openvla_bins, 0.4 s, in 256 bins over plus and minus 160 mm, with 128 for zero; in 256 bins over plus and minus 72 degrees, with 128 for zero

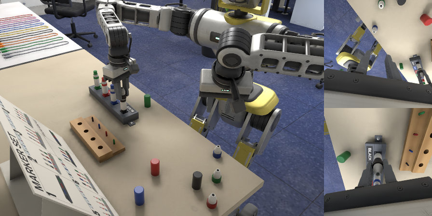R -139 -48 936, -1 82 57, -60 46 -66, 25. L 145 -1 688, 3 54 84, -99 -7 9, 35. Base. Camera 601, 1 -82 -57

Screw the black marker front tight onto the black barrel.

128 128 128 128 154 147 92 128 128 128 128 128 128 82 128 128 128
